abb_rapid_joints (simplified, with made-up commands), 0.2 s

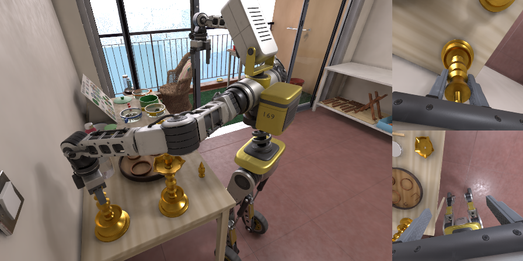R joints 135 19 -103 83 -48 98 -117, 400 -55 417, 0 0 -100, 0 -100 0, 110. L joints 55 110 -70 78 104 -80 -130, 218 672 168, 0 0 -100, -99 16 0, 37. Torso joints 467. Base. Camera -308 772 689, 57 -62 -54, -75 -66 -2
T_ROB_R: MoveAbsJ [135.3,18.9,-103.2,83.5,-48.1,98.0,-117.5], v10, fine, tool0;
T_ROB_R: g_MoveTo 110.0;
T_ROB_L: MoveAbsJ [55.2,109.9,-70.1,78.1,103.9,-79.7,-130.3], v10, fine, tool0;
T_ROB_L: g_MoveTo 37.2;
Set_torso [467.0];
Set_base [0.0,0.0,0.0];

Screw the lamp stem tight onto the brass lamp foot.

T_ROB_L: MoveAbsJ [55.2,109.9,-70.1,78.1,103.8,-79.7,-130.5], v10, fine, tool0;
T_ROB_L: g_MoveTo 27.1;
